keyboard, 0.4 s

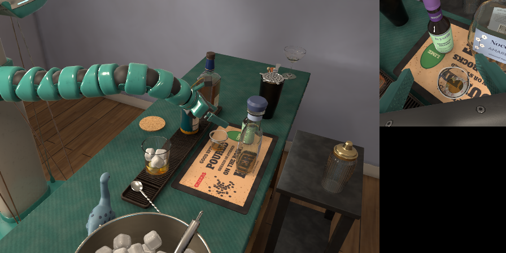R 116 588 899, 75 62 25, 32 0 -95, 89. Camera 722, 2 58 82, 100 -4 0

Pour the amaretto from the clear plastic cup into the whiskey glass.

> f24 w1
